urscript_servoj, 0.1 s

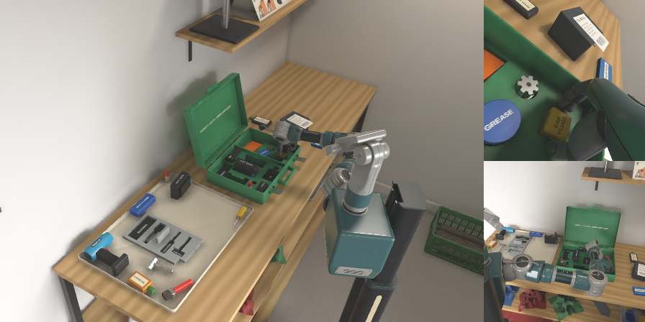R joints 111 115 -115 96 44 -90 100, 217 -694 39, 0 0 -100, -41 -91 -1, 54, tips 15 12 124, 24 81 125, 6 81 125, -10 40 66, -21 40 60. Torso joints 623. Base. Camera 384 950 1284, 1 -78 -62, -100 -7 7
servoj([1.9342, 2.0058, -2.0143, 1.6823, 0.7706, -1.5765, 1.7398])
rq_move(112)
set_thumb([0.015, 0.012, 0.124])
set_index([0.024, 0.081, 0.125])
set_middle([0.006, 0.081, 0.125])
set_ring([-0.010, 0.040, 0.066])
set_little([-0.021, 0.040, 0.060])
set_torso([0.623])
set_base([0.000, 0.000, 0.0000])

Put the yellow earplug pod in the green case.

servoj([1.9292, 2.0088, -1.9717, 1.6921, 0.7763, -1.6068, 1.7168])
rq_move(110)
set_middle([0.006, 0.083, 0.125])
set_base([0.000, 0.000, -0.0002])
